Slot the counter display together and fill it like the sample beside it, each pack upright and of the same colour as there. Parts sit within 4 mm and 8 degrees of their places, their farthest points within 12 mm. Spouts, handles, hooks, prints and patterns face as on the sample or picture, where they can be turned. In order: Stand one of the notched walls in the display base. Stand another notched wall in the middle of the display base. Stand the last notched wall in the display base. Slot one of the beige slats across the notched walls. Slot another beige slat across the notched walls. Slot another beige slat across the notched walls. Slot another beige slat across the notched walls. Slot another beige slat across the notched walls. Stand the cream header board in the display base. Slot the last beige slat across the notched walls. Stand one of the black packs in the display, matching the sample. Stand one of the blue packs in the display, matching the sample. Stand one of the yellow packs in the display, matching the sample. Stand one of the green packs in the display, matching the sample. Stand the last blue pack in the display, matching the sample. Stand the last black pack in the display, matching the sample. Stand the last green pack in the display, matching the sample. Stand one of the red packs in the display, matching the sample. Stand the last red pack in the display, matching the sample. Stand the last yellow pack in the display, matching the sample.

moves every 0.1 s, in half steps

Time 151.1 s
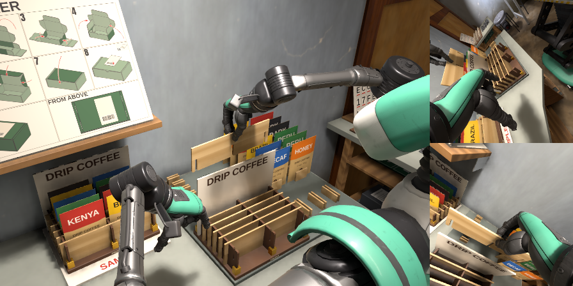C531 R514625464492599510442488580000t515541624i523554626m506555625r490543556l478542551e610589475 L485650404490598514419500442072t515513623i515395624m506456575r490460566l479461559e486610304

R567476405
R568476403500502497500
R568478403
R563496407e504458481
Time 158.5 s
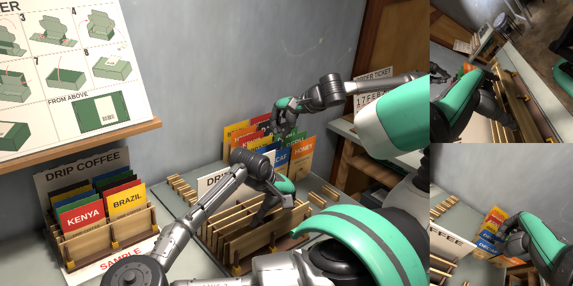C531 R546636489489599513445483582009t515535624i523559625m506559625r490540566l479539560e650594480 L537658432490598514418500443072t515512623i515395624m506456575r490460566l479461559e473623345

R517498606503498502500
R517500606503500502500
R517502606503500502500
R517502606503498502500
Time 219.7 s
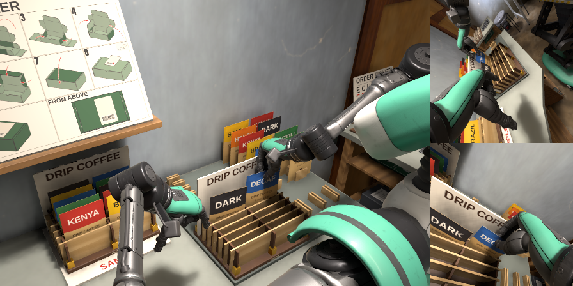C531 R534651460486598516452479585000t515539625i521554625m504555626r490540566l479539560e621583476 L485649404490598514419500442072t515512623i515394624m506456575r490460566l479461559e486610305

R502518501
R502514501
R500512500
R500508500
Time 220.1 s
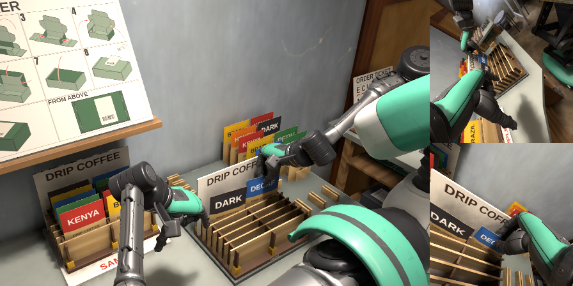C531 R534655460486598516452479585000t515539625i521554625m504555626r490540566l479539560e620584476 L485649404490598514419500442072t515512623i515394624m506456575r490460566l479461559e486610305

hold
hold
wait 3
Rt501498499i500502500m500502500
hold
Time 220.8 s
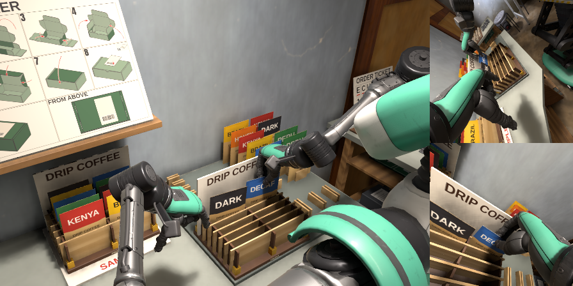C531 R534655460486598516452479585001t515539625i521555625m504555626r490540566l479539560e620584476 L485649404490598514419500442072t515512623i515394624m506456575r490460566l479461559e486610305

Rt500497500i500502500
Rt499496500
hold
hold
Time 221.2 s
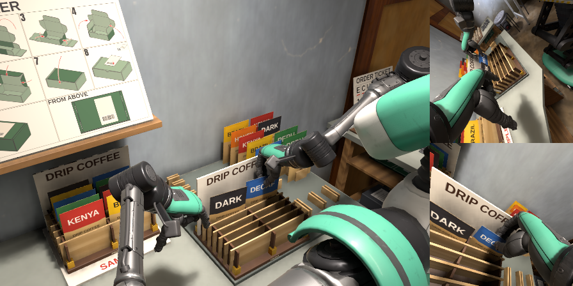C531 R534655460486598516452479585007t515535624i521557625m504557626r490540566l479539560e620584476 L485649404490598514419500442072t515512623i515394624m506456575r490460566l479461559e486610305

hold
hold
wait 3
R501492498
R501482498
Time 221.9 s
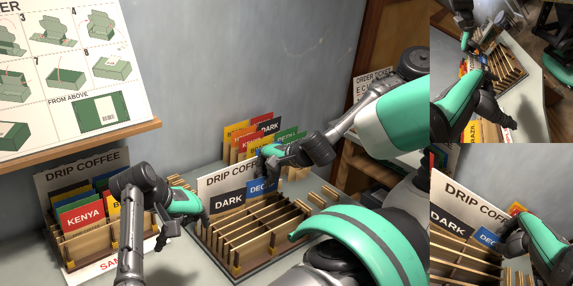C531 R534654460486598516452479585007t515534624i521557625m504557626r490540566l479539560e620584476 L485649404490598514419500442072t515512623i515394624m506456575r490460566l479461559e486610305

R500468500
R500456500
R500448500
R500442503
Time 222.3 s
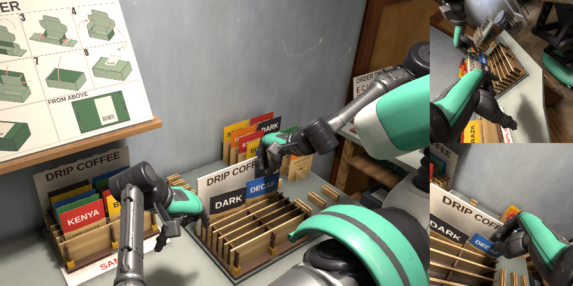C531 R534646460486598516452479585007t515534624i521557625m504557626r490540566l479539560e623581475 L485649404490598514419500442072t515512623i515394624m506456575r490460566l479461559e486610305

R501438513501498498500
R502438528500498497500
R503452554500496497500
R505468578498496499500
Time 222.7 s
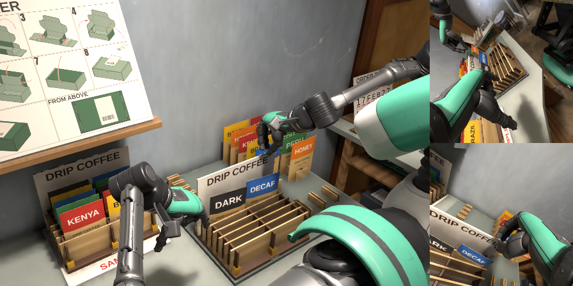C531 R534635468487598516450479584007t515534624i521557625m504557626r490540566l479539560e629578475 L485649403490598514419500442072t515512623i515394624m506456575r490460566l479461559e486610305

R506490598500494497500e549516511
R506506608500494497500
R506516611500494497500
R506518611500494497500
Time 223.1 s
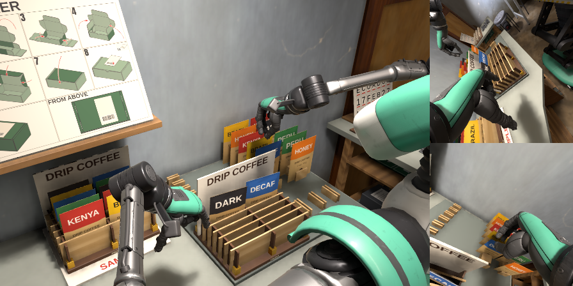C531 R535636490488598514446482582007t515534624i521557625m504557626r490540566l479539560e638583478 L485649404490598514419500442072t515512623i515394624m506456575r490460566l479461559e486610305

R506518611500494497500
R506524608500494497500
R505544592500496497500
R504562572500496500500
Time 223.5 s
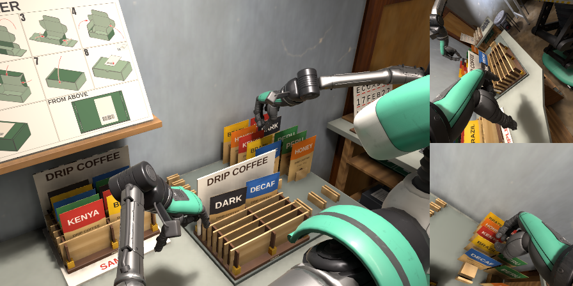C531 R536643510490599513443484580007t515534624i521557625m504557626r490540566l479539560e640589480 L485649404490598514419500442072t515512623i515394624m506456575r490460566l479461559e486610305

R502566541500498500500e497522508
R501556518
R499530502
hold
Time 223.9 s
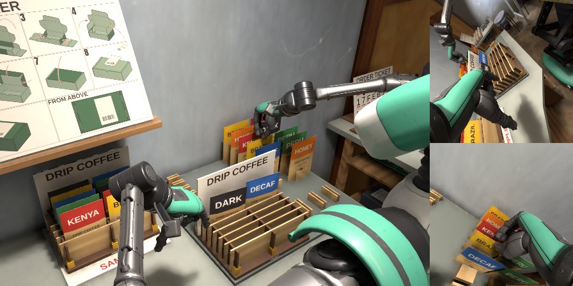C531 R536652514490599513442484580007t515534624i521557625m504557626r490540566l479539560e640593481 L485649404490598514419500442072t515512623i515394624m506456575r490460566l479461559e486610305

R500500497
hold
hold
hold
hold
R501498498
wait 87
R500512500t500499500i503504500m502504499
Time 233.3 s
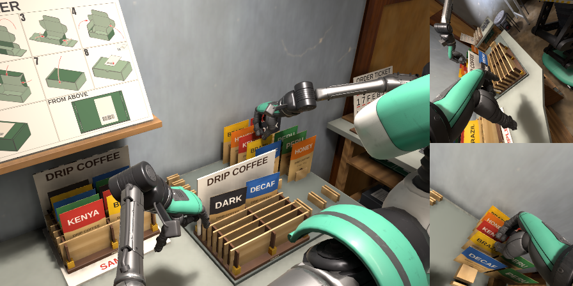C531 R536652514490599513442483580007t515534624i521557625m504557626r490540566l479539560e640593481 L485649404490598514419500442072t515512623i515394624m506456575r490460566l479461559e486610305

R500524500
R500532500m502503500
R500528500
R501518498
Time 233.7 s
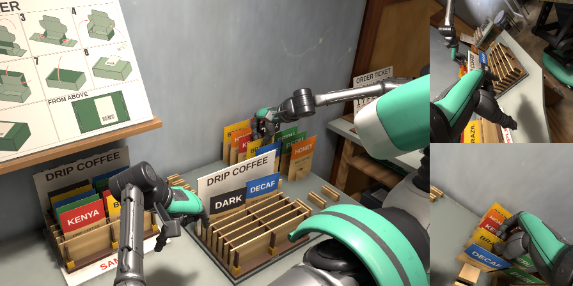C531 R536658514490599513442484580012t515534624i524560625m506561625r490540566l479539560e639595482 L485649404490598514419500442072t515512623i515394624m506456575r490460566l479461559e486610305

hold
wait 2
Ri499499500m499499500
Rt500502501i499498500m499497500
Ri499498500
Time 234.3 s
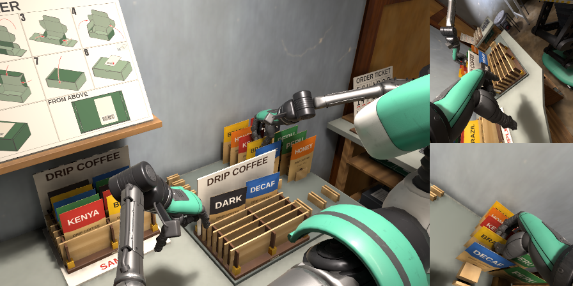C531 R536659514490599513442484580011t515534624i523560625m506559625r490540566l479539560e639596482 L485649404490598514419500442072t515512623i515394624m506456575r490460566l479461559e486610305

Rt500503501i499498500m499497500
Rt501505500i499498500m499497500
Ri499498500
Ri499498500m499498500
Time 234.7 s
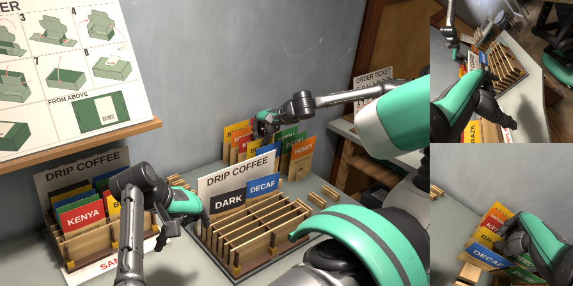C531 R536658514490599513442484580003t515538625i522557625m505556625r490540566l479539560e639596482 L485649404490598514419500442072t515512623i515394624m506456575r490460566l479461559e486610305

Ri499498500
Ri499498500
Ri500498500
hold
Ri500499500
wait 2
R500496500
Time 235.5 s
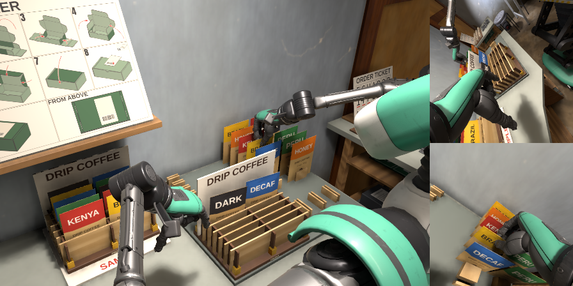C531 R536658514490599513442484580001t516539625i521554625m504555625r490540566l479539560e639596482 L485649404490598514419500442072t515512623i515394624m506456575r490460566l479461559e486610305

R500492500
R502482501
R502474501
R500460500
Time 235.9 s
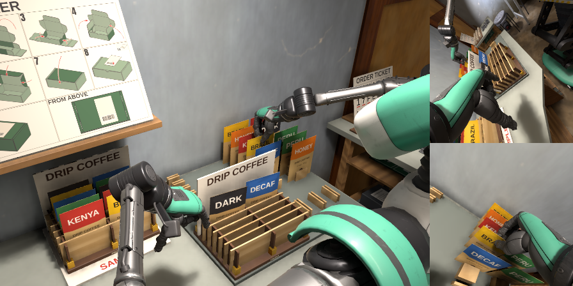C531 R536656514490599513442483580001t516539625i521554625m504555625r490540566l479539560e640595482 L485649404490598514419500442072t515512623i515394624m506456575r490460566l479461559e486610305

R500448500
R498432499
R500424497
R498414496
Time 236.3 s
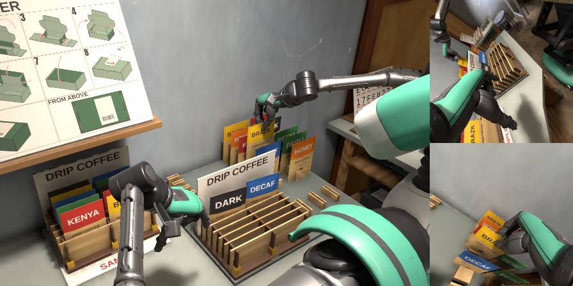C531 R536645514490599513442483580001t516539625i521554625m504555625r490540566l479539560e641591480 L485649404490598514419500442072t515512623i515394624m506456575r490460566l479461559e486610305

R497410493e498462486
R495408486
R494412478
R490416466
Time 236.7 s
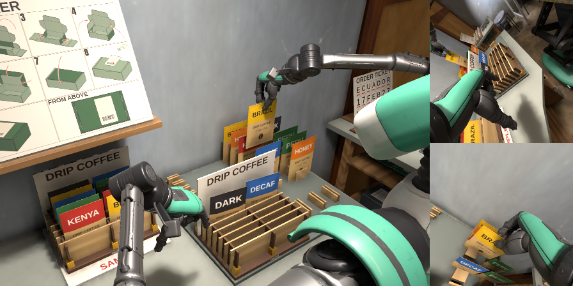C531 R535627512490599513442483580001t516539625i521554625m504555625r490540566l479539560e640584478 L485650404490598514419500442072t515512623i515394624m506456575r490460566l479461559e486610305

R485422452
R480430439
R477440426
R473450414
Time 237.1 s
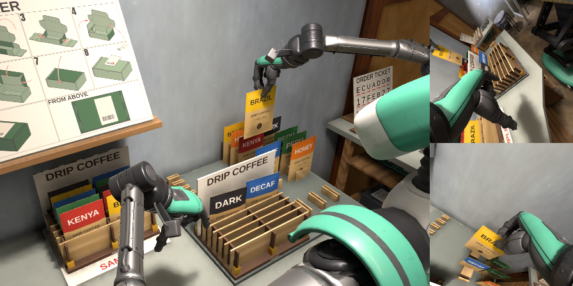C531 R532612502490599513442483580001t516539625i521554625m504555625r490540566l479539560e636577474 L485649404490598514419500442072t515512623i515394624m506456575r490460566l479461559e486610305

R472454406
R471460400e462460470
R470464399e460458466
R468468398
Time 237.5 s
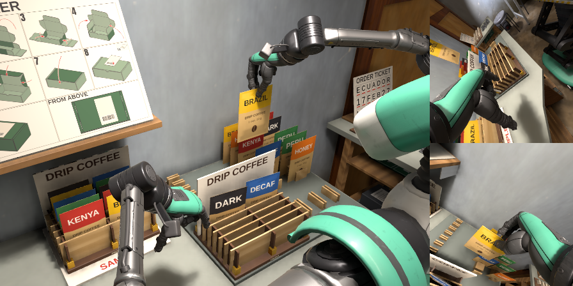C531 R526602480490599514443483580001t516539625i521554625m504555625r490540566l479539560e629569469 L485650404490598514419500442072t515512623i515394624m506456575r490460566l479461559e485611305

R469468396
R471476397
R470484402
R473500408
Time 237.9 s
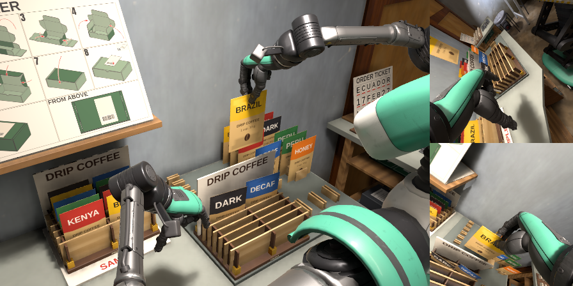C531 R519597459490599514443483580001t516539625i521554625m504555625r490540566l479539560e619563461 L485649404490598514419500442072t515512623i515394624m506456575r490460566l479461559e486610305

R475514415
R479534430
R484552444
R488572459
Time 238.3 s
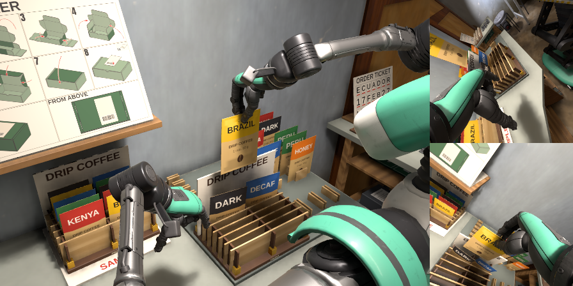C531 R515603444490599514443483580001t516539625i521554625m504555625r490540566l479539560e611562456 L485649404490598514419500442072t515512623i515394624m506456575r490460566l479461559e486610305

R491584471e475510497
R495590484e479512502
R499590492
R500580497
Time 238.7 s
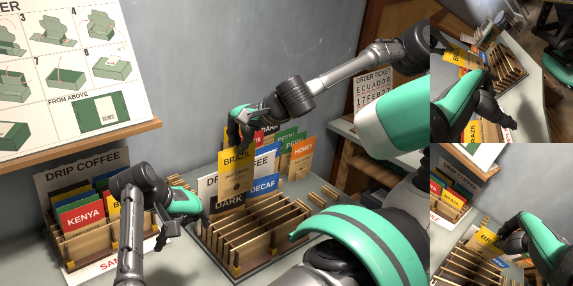C531 R514621440490599513442483580000t516539625i521554625m504555625r490540566l479539560e606564457 L485649404490598514419500442072t515512623i515394624m506456575r490460566l479461559e486610305

R500568500
R500550500
R501536498
R501522498
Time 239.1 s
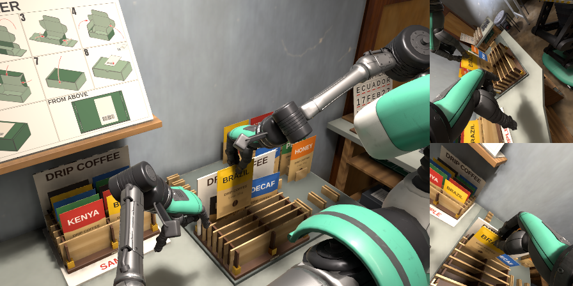C531 R514633440490599513442484580001t516539625i521554625m504555625r490540566l479539560e603567458 L485649404490598514419500442072t515512623i515394624m506456575r490460566l479461559e486610305

R500512500
R500504500
hold
hold
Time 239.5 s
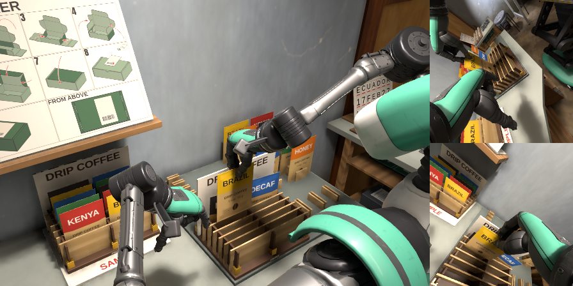C531 R514634440490599513442484580001t516539625i521554625m504555625r490540566l479539560e603568458 L485649404490598514419500442072t515512623i515394624m506456575r490460566l479461559e486610305

hold
hold
hold
hold
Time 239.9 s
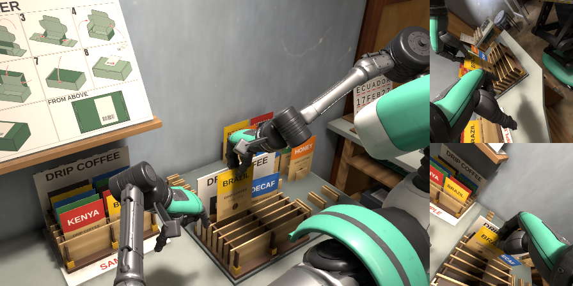C531 R514634440490599513442484580001t516539625i521554625m504555625r490540566l479539560e603568458 L485649404490598514419500442072t515512623i515394624m506456575r490460566l479461559e486610305

hold
hold
hold
hold
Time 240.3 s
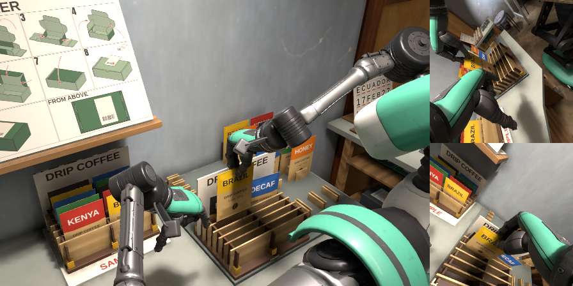C531 R514634440490599513442484580001t516539625i521554625m504555625r490540566l479539560e603568458 L485649404490598514419500442072t515512623i515394624m506456575r490460566l479461559e486610305

hold
hold
hold
hold
hold
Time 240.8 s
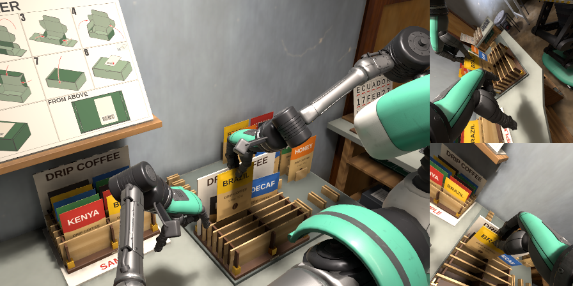C531 R514634440490599513442484580001t516539625i521554625m504555625r490540566l479539560e603568458 L485649404490598514419500442072t515512623i515394624m506456575r490460566l479461559e486610305

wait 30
R500500500
R500502500
R502506501499502502500
R502508501
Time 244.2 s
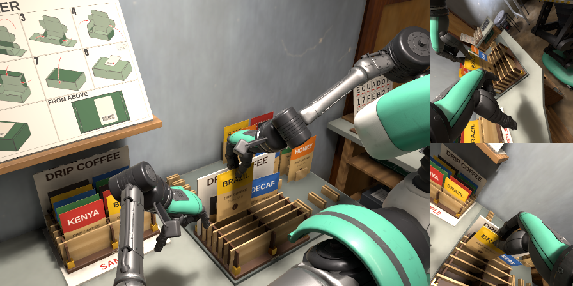C531 R514635440490599513443484580001t516539625i521554625m504555625r490540566l479539560e603568458 L485649404490598514419500442072t515512623i515394624m506456575r490460566l479461559e486610305

R502510501
R500512500
R500512500499500502500
R500512500
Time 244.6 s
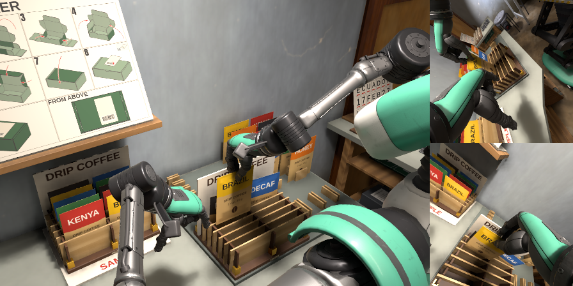C531 R514637440490599513443484581001t516539625i521554625m504555625r490540566l479539560e602569459 L485649404490598514419500442072t515512623i515394624m506456575r490460566l479461559e486610305

R502510501499502502500
R500510500
hold
R500502500
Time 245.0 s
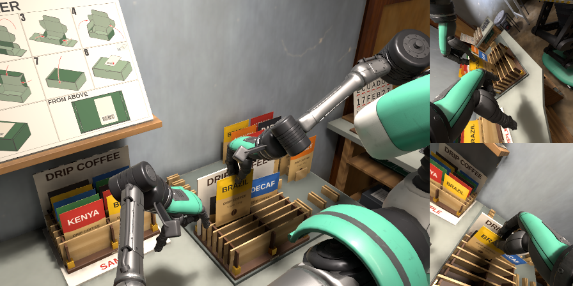C531 R514639440489599512444484581001t516539625i521554625m504555625r490540566l479539560e602570459 L485649404490598514419500442072t515512623i515394624m506456575r490460566l479461559e486610305

R500500500
hold
hold
hold
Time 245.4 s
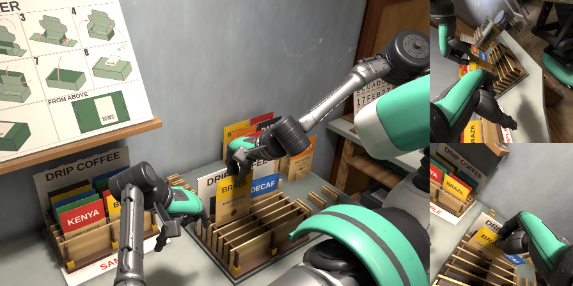C531 R514639440489599512444484581001t516539625i521554625m504555625r490540566l479539560e602570459 L485649404490598514419500442072t515512623i515394624m506456575r490460566l479461559e486610305

hold
hold
hold
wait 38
R501516498500504500500
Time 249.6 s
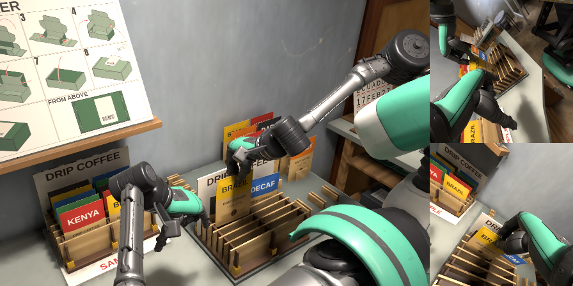C531 R514639440489599512444484581001t516539625i521554625m504555625r490540566l479539560e602570459 L485649404490598514419500442072t515512623i515394624m506456575r490460566l479461559e486610305

R501534498500508500500
R501548498500510500500
R498550499500512500500
R498542499
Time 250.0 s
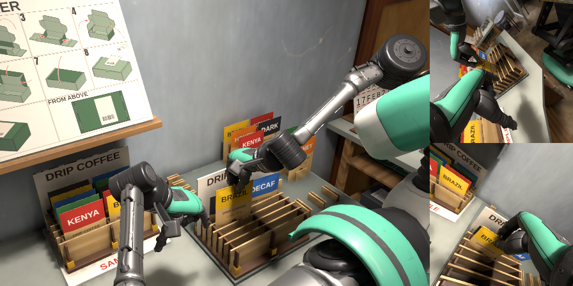C531 R514646440490599512448484584000t516539625i521554625m504555625r490540566l479539560e597573458 L485649404490598514419500442072t515512623i515394624m506456575r490460566l479461559e486610305

R501532498
R501522498
R501516498
R500516500
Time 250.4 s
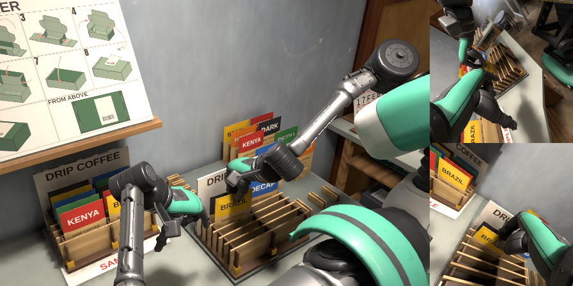C531 R514653439490599513450484585000t516539625i521554625m504555625r490540566l479539560e595575458 L485649404490598514419500442072t515512623i515394624m506456575r490460566l479461559e486610305

R500514500
R500508500
hold
hold
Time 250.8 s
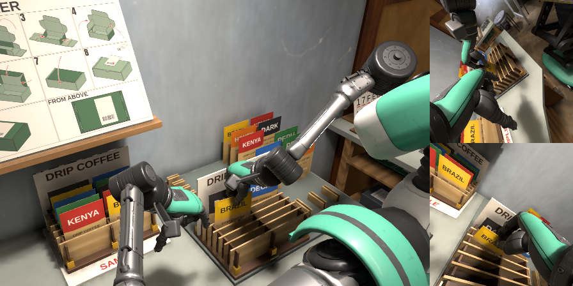C531 R514655439490599512451484585000t516539625i521554625m504555625r490540566l479539560e594576458 L485649404490598514419500442072t515512623i515394624m506456575r490460566l479461559e486610305

hold
Rt500498499i500502500m500502500
hold
Rt500497499i500502500
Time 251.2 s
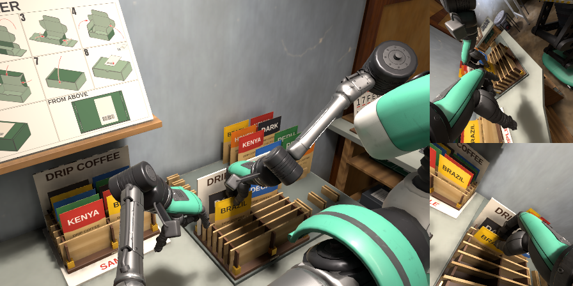C531 R514655439490599512451484585003t516538624i521556625m504556625r490540566l479539560e594576458 L485649404490598514419500442072t515512623i515394624m506456575r490460566l479461559e486610305

Rt499496500
Ri500501500
hold
hold
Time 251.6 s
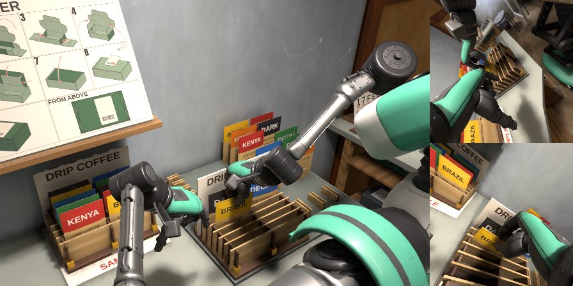C531 R514655439490599513451484585007t515535624i521557625m504557625r490540566l479539560e594576458 L485649404490598514419500442072t515512623i515394624m506456575r490460566l479461559e486610305

hold
hold
hold
R500492500
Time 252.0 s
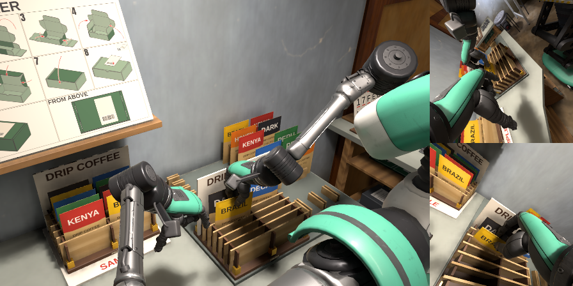C531 R514655439490599513451484585008t515534624i521557625m504557625r490540566l479539560e594576458 L485649404490598514419500442072t515512623i515394624m506456575r490460566l479461559e486610305

R500482500
R502468501e512482494
R502456501
R505444504
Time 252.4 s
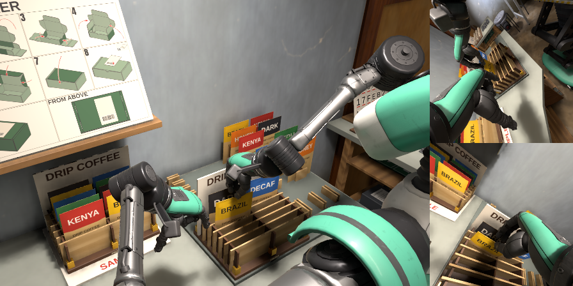C531 R514648440490599513451484585008t515534624i521557625m504557625r490540566l479539560e596573457 L485650404490598514419500442072t515512623i515394624m506456575r490460566l479461559e485610305

R507436510
R519436529
R529444546500498500500
R543462571
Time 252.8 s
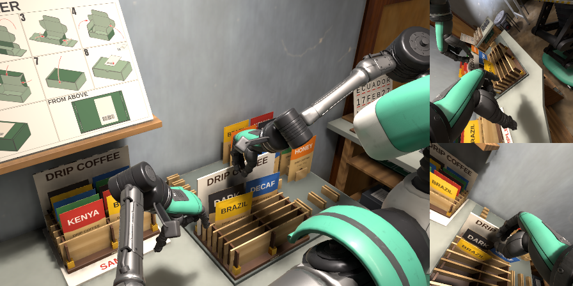C531 R517637445490599513450484585008t515534624i521557625m504557625r490540566l479539560e605569460 L485649404490598514419500442072t515512623i515394624m506456575r490460566l479461559e486610305

R553480588501496498500
R560494595
R561500596501496498500
R563504597e594520534
